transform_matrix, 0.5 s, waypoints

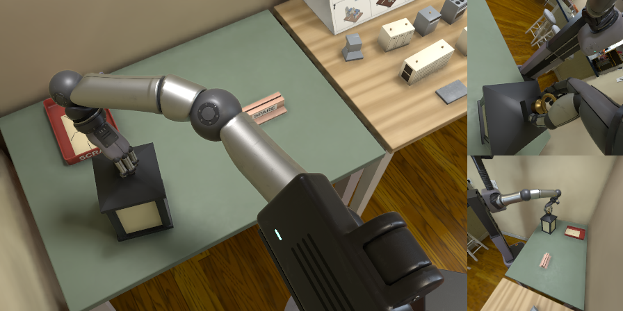R 503 -325 1058, 7 -5 -100, -86 51 -8, 38, tips 13 14 105, 18 65 105, 3 64 105, -11 65 102. Base. Camera 155 174 2002, 11 -50 -86, -98 -19 -1
matrix: -0.511 -0.857 0.071 0.503 -0.860 0.509 -0.045 -0.325 0.003 -0.084 -0.996 1.058; gripper: 0.038; thumb: 0.013 0.014 0.105; index: 0.018 0.065 0.105; middle: 0.003 0.064 0.105; ring: -0.011 0.065 0.102
base: 0.000 0.000 0.000

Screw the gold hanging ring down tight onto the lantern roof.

matrix: -0.521 -0.851 0.071 0.503 -0.853 0.519 -0.048 -0.325 0.004 -0.085 -0.996 1.056; gripper: 0.020; thumb: 0.013 0.023 0.105; index: 0.018 0.054 0.105; middle: 0.003 0.054 0.105; ring: -0.010 0.054 0.102
